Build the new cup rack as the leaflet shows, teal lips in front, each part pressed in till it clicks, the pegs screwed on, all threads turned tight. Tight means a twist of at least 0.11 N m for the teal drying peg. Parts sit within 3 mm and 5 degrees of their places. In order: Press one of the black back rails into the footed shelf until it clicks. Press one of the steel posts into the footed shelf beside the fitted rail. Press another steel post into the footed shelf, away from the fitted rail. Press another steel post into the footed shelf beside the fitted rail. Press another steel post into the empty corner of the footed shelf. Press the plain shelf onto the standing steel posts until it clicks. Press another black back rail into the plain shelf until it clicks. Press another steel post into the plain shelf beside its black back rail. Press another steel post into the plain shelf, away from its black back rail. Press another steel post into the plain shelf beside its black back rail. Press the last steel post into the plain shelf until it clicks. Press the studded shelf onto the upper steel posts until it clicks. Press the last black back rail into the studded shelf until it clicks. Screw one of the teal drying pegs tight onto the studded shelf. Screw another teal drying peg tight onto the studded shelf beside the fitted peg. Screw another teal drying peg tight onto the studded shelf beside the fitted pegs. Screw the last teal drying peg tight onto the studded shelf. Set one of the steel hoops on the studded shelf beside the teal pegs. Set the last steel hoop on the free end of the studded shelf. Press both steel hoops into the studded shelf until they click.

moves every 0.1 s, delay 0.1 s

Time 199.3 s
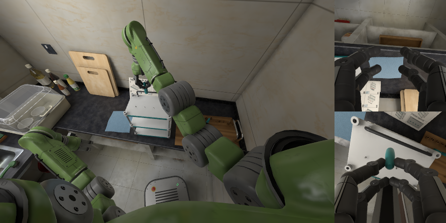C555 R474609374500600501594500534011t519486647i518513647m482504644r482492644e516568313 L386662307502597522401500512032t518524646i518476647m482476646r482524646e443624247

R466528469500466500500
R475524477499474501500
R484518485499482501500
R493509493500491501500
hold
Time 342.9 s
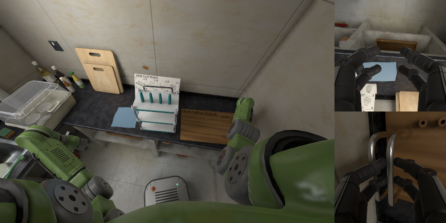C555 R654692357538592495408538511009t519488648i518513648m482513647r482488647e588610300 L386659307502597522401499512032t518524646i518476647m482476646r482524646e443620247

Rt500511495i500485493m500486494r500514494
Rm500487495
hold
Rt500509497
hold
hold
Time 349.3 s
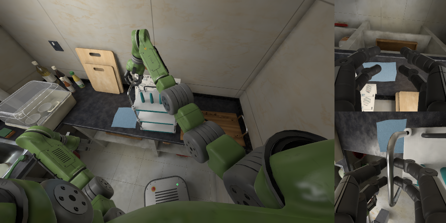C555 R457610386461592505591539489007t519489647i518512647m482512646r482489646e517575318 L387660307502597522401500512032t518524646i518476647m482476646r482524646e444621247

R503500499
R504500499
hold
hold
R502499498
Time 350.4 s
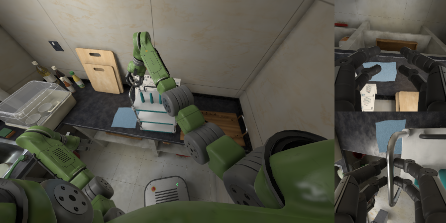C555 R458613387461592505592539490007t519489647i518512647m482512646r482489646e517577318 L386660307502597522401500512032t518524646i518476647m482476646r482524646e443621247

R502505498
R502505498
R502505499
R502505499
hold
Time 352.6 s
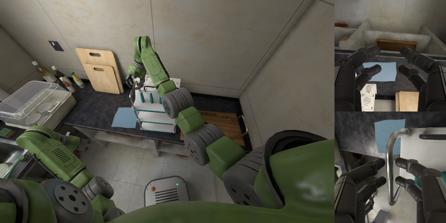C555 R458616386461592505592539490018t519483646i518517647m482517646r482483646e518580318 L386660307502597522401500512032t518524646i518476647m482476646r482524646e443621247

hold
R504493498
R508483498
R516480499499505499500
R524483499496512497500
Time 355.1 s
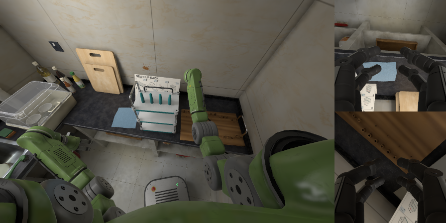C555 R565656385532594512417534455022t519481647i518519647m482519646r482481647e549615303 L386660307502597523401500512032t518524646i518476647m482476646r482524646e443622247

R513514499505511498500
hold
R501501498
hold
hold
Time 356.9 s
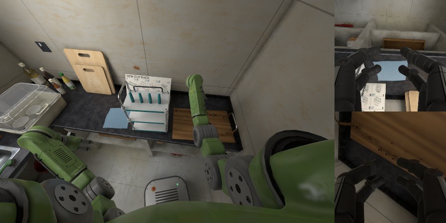C555 R571662385537592513413539469022t519481647i518519647m482519646r482481647e554620301 L388661307503597522401500512032t518524646i518476647m482476646r482524646e446622246

B487463485
B492477491
hold
hold
hold
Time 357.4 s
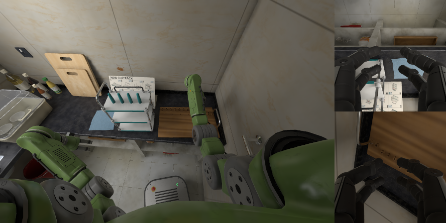C555 R567662386536592513413538469022t519481647i518519647m482519646r482481647e547620303 L384660307502597522401499512032t518524646i518476647m482476646r482524646e439623248

hold
hold
hold
hold
R500499499
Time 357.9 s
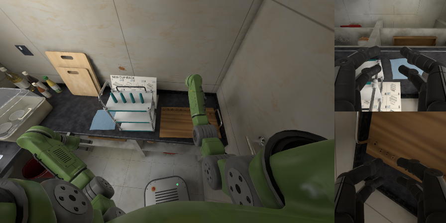C555 R569662385537592513413539469022t519481647i518519647m482519646r482481647e551620302 L387660307502597523401499512032t518524646i518476647m482476646r482524646e443622247

hold
hold
R512506496500503500500
R529515492500507500500
R545524488500510501500
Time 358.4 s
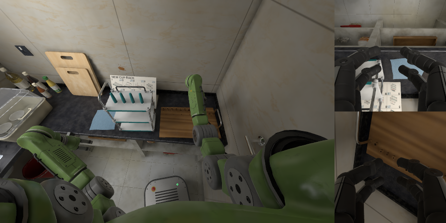C555 R571662385537592512413539470022t519481647i518519647m482519646r482481647e552620302 L387661307502597522401500512032t518524646i518476647m482476646r482524646e443622247

R554528486500512501500
R558530485500514500500
R557530486501514499500
R553528486501513499500
R548525487500511499500
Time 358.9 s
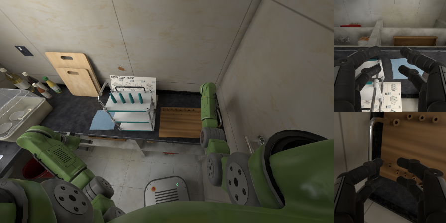C555 R597677378538592504408538490022t519481647i518519647m482519646r482481647e561624300 L386660307502597523401499512032t518524646i518476647m482476646r482524646e442622247

R537519489500509499500
R525513492501506499500
R512506496
R504502498
R500499499
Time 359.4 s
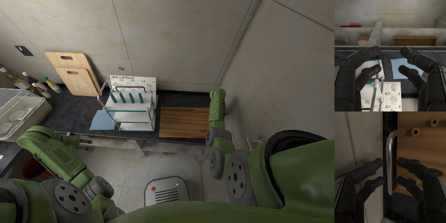C555 R614687373539592499408539503022t519481647i518519647m482519646r482481647e568625300 L386660307502597522401499512032t518524646i518476647m482476646r482524646e442622247

hold
R500499499
R502504498500501500500
R505508498
R506510498
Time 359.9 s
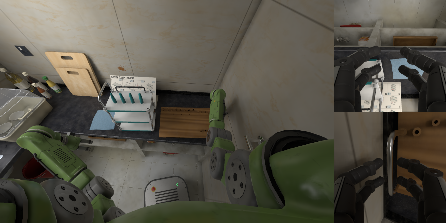C555 R614687373539592499408539503022t519481647i518519647m482519646r482481647e568625300 L386660307502597522401500512032t518524646i518476647m482476646r482524646e443622247

R506510499
R504510498
R503506499
R501503499
hold
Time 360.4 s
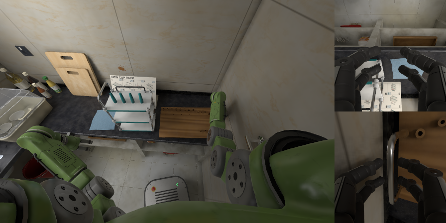C555 R617692373539592498408539503022t519481647i518519647m482519646r482481647e569625301 L386660307502597522401499512032t518524646i518476647m482476646r482524646e442622247

hold
hold
Rt500505500i500495500m500496500r500505500
hold
Rt500506500i500495500m500496500r500505500
Rt500505500i500494500m500495500r500505500
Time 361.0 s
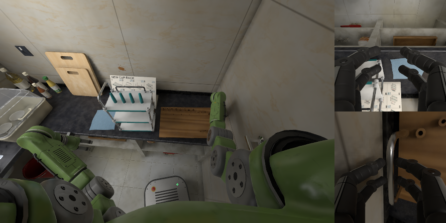C555 R617693373539592499408539503014t519485647i518515647m482516646r482485647e569625301 L386660307502597522401499512032t518524646i518476647m482476646r482524646e442622247

Rt500505500i500495500r500505500
Rt500503500i500494500m500495500r500505500
Rt500502499i500497499m500499500r500501500
Rt500505497i500492496m500494497r500506497
Rt500509496i500488494m500489495r500511495
Rt500511495i500485493m500487494r500514493
Rr500513494
Rt500510496
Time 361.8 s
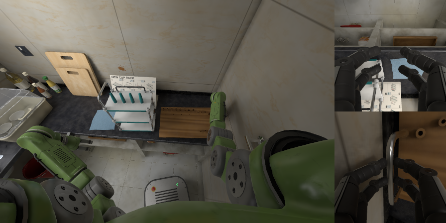C555 R617693373539592499408539503007t519489647i518512647m482512646r482489646e569625301 L386660307502597522401499512032t518524646i518476647m482476646r482524646e442622247

Rr500512495
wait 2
R500494499 L500494506t500495500i500506499m500504500r500496500
R500488499 L499488514499499500500
R500483499 L498480522498499500500i500505500m500504500
R497479499499498500500 L497476528498499500500t500499500i500501500m500501500r500499500
R486473500495489503500 L498472533498499500500t500497499i500505499m500505499r500495499
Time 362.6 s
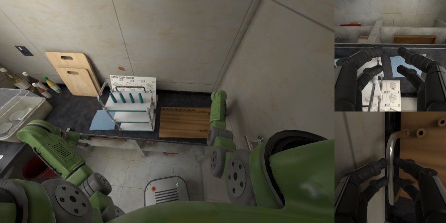C555 R617689373539592499408539503007t519489647i518512647m482512646r482489646e569625300 L386656313502598521401500511022t518519646i518481646m482480646r482520646e439620251

R471469502492479506500 L499472535498499500500t500499500i500502500m500501500r500499500
R458467502490472508500 L499470535498499500500t500498499i500504499m500503499r500497499
R450467502489468509500 L499470535498499500500t500494498i500509497m500509497r500492497
R446467502489466509500 L500471535498498500500t500499500i500501500m500501500r500499500
R445467502490465510500 L502471535498498500500t500497500i500505499m500505499r500495499
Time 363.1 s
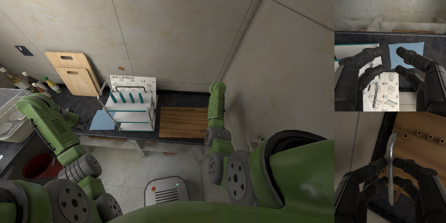C555 R601674374530595499411528464007t519489647i518512647m482512646r482489646e565622299 L385642331502599516400500509014t518516645i518485645m482484645r482516645e431609266

R445468502491465510500 L504471535498499500500t500504502i500494502m500496502r500504502
R445468503493464510500e492489505 L505470535497499500500t500503501e492466531
R446468503494464510500e492495506 L506471535497499500500e494464531
R446467503495464510500 L507471535498499501500r500502501
R446467503496464510500 L509472534498499501500
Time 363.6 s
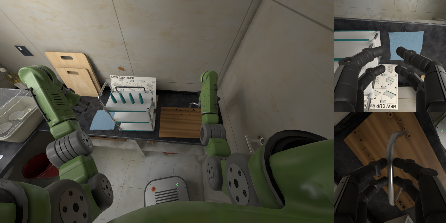C555 R572658376514599501447508415007t519489647i518512647m482512646r482489646e558616302 L388627350502599510400501507018t518517646i518483646m482484646r482517646e426593282

R446467502497464510500 L512472534498498501500
R446467501498463510500 L515472533498498500500
R446467501500463510500 L518473533497499500500
R447467502502464510500 L522476531497499500500
R447467502503464510500 L525480529498499501500
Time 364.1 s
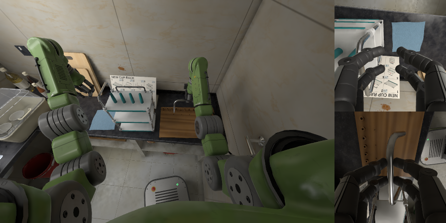C555 R544641378497600500510501400007t519489647i518512647m482512646r482489646e550604305 L394613368501600504400501504019t518518646i518482646m482483646r482518647e426576299

R447468502504464510500 L526487523498499501500
R447469502505464510500 L524492517
R446470502506464510500 L519498511499499500500
R446471502508465509500 L513501506
R444472502509465509500 L507501501
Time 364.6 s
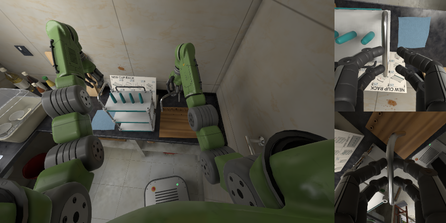C555 R515625380480598501567514427006t519489647i518512647m482512646r482489646e542592309 L406608379500600500400500503019t518518646i518482646m482483646r482518647e430567308

R444475502510465510500
R446479502511467510500
R451483502511471509500 L501499498
R462488502509478507500
R475493502507485505500
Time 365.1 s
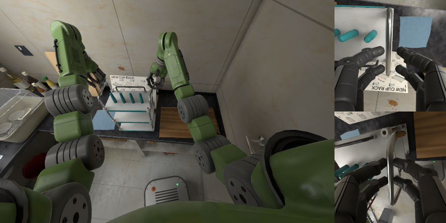C555 R486613383465594501592534482006t519489647i518512647m482512646r482489646e532585315 L408608380500600500400500502019t518518646i518482646m482483646r482518647e432567309

R488497501504492503500
hold
hold
R503499498
hold
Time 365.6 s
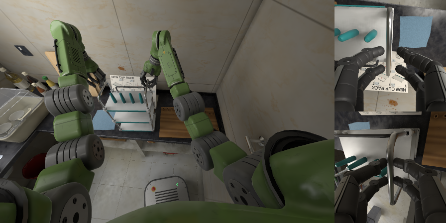C555 R479611384461592501592539497006t519489647i518512647m482512646r482489646e529584316 L408608380500600500400500502019t518518646i518482646m482483646r482518647e432567309

hold
R502499498 L502499497
R503499498 L503499497
R504499498 L504499497
L503498497
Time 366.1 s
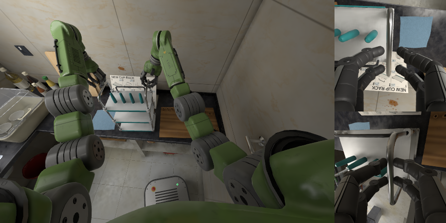C555 R479611383461592501592539497006t519489647i518512647m482512646r482489646e529584316 L408608380500600500400500502019t518518646i518482646m482483646r482518647e432567309

R502500498
hold
hold
R501501499
R502504499
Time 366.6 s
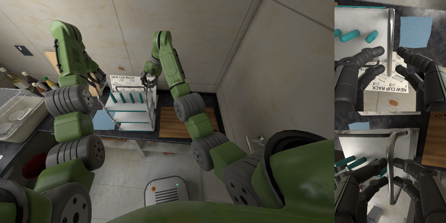C555 R479612383461592501592539497006t519489647i518512647m482512646r482489646e529585316 L408608380500600500400500502019t518518646i518482646m482483646r482518647e432567309

R502505498
R503505498500501500500
R502504498
R502505499
R501505499
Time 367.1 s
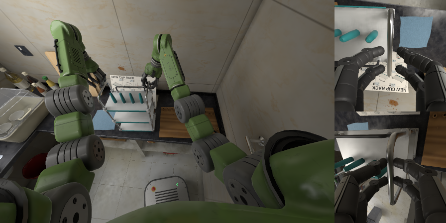C555 R480615383461592502592539496006t519489647i518512647m482512646r482489646e529587315 L408608380500600500400500502019t518518646i518482646m482483646r482518647e432567309

R501505498
R501504498
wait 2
Rt500509496i500486494r500511495
Rt500504498i500493497m500494498r500505498
Rt500499500i500500501m500501500r500500501
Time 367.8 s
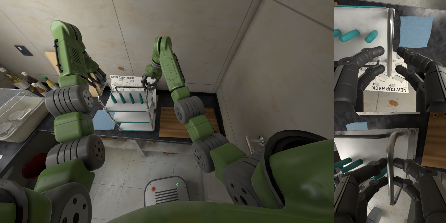C555 R480617383461592502592539496007t519489647i518512647m482512646r482489646e530588315 L408608380500600500400500502019t518518646i518482646m482483646r482518647e432567309

Ri500501500r500499500
Rt500499500i500502500m500502500r500499500
Rt500498500i500502499m500502500r500498499
Rt500497500i500503500m500503500r500497500
Rt500496500i500504500m500504500r500496500
Rm500502500
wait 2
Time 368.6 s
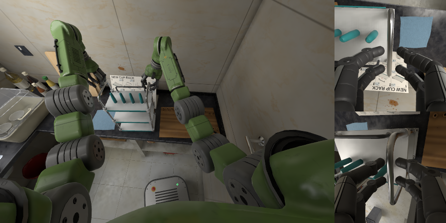C555 R480617383461592501592539496018t519483647i518517647m482517646r482484647e529588315 L408608380500600500400500502019t518518646i518482646m482483646r482518647e432567309

R500497495500500492500r500499500 L502503498
R498494489500499479500 L502510498
R496491485500499473500 L502514498
R495491485500499474500 L501513498500500501500
R497493489500500481500 L501508498
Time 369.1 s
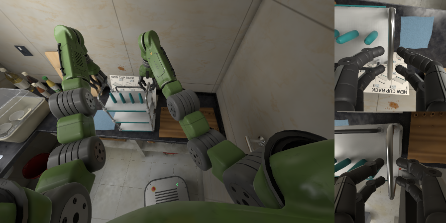C555 R479615380488599501599512497019t519483647i518518647m482517646r482483647e522579314 L409612380500600500400500502019t518518646i518482646m482483646r482518647e432570309

hold
R503498497500500498500 L503499498500501500500
hold
Rt500501500i500499500
Rt500506500i500494500m500496500r500505500 Lt500495500i500504500m500504500r500495500
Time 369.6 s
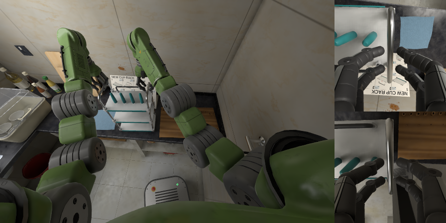C555 R479614378500600500600500497019t519483647i518518647m482517646r482483647e517571313 L409614380500600500400500503019t518518646i518482646m482483646r482518647e433572309

hold
Rt500506500i500494500m500496500r500505500 Li500504500m500504500r500495500
Rt500506500i500494500m500496500r500505500 Lt500495500i500504500m500504500r500495500
Rt500506500i500494500m500496500r500505500 Lt500495500i500504500m500504500r500495500
R502500499t500506500i500494500m500496500r500505500 Li500504500m500504500r500495500
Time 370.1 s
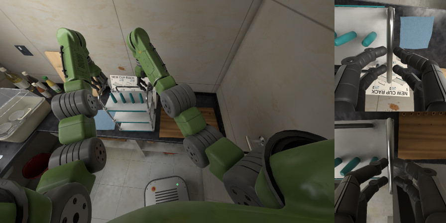C555 R479614378500600500600500497003t519491647i518510647m482512646r482489647e517571313 L409614380500600500400500503008t518511646i518487646m482488646r482512647e433572309

R502502499i500495499m500495500r500505500 Lt500495500i500505500m500504500r500495500
R502505498i500496499m500495500r500505500 L502500498t500495500i500505500m500504500r500495500
R502507498m500495500 L501503498i500505500m500504500r500496500
R502508498t500508496i500489495m500492496r500509496 L501506498t500499500i500501500m500501500r500498500
R502511498 L501507498t500493497i500511495m500510496r500489495
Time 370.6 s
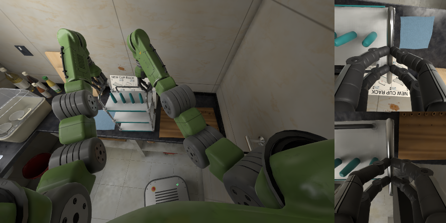C555 R478615378499600501600501497000t519495647i518508647m482508647r482493647e517572313 L409615380500600500400500503000t518505647i518492647m482492647r482506647e432573309

R502514499 L502510499t500494497i500509496m500509496r500490496
R502516499 L501512500
R502517499 L501515500
R501518499 L500516499
hold
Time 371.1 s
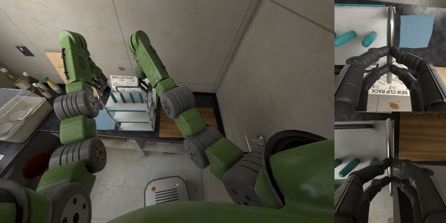C555 R478615380499600502600501497000t519495647i518508647m482508646r482493646e516574315 L408615382499600502400499503000t518504646i518492647m482492647r482506647e432574311

Lr500490496
hold
hold
R501507499t500503498i500493497m500496498r500505497 L501506499t500499499i500505498m500505498r500494497
R502492499t500489501i500507500m500508501r500492500 L501491498t500512501i500492500m500492500r500508500
